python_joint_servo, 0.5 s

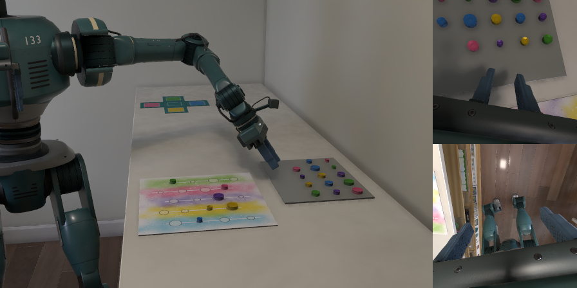R joints 113 28 -85 112 -65 96 -94, 347 -61 281, 0 0 -100, 0 -100 0, 110. L joints 99 105 -118 111 -134 59 74, 352 607 55, 35 45 -82, 79 -62 0, 34. Torso joints 418. Base. Camera 1334 -53 510, -85 42 -33, 45 90 0
right.servo_j([1.980, 0.486, -1.489, 1.950, -1.131, 1.681, -1.637])
right.gripper.move(0.110)
left.servo_j([1.734, 1.826, -2.055, 1.932, -2.346, 1.037, 1.299])
left.gripper.move(0.034)
torso.move(0.418)
base.move(0.000, 0.000, 0.000)

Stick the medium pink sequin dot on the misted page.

right.servo_j([1.977, 0.487, -1.491, 1.952, -1.134, 1.679, -1.636])
left.servo_j([1.715, 1.863, -2.043, 1.655, -2.157, 0.804, 0.943])
torso.move(0.419)
